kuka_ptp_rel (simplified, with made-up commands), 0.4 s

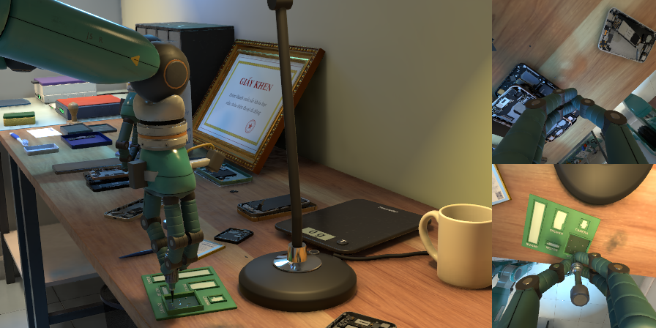R joints 90 107 -81 102 102 -69 94, 434 -495 68, 0 0 -100, 20 -98 0, 4, tips 0 -11 145, 12 10 146, -12 11 146. L joints 100 38 -64 66 -84 96 -89, 552 70 52, -28 -13 -95, -70 -65 30, 0, tips 0 5 145, 12 -3 147, -12 -5 146. Torso joints 384. Base. Camera 172 -1256 391, 43 87 -25, 90 -45 -2

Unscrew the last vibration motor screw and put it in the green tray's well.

R: PTP_REL {A1 0.16, A2 -0.45, A3 0.23, A4 -0.43, A5 -0.03, A6 -0.38, A7 0.10}
R: GRIP(0.0)
L: PTP_REL {A1 -0.02, A2 0.04, A3 0.01, A4 0.08, A5 0.01, A6 -0.01, A7 0.03}
